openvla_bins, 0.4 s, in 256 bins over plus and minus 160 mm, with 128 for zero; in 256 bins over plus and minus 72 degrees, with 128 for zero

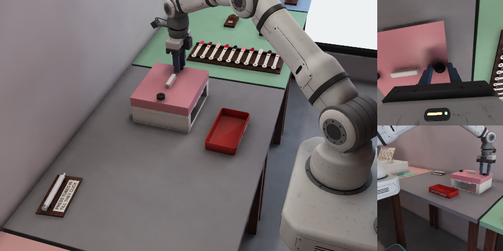R -32 -211 1643, 2 78 63, 38 -59 71, 38. Base. Camera 992, -2 -78 -63

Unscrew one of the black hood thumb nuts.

128 128 128 128 128 128 0 128 128 128
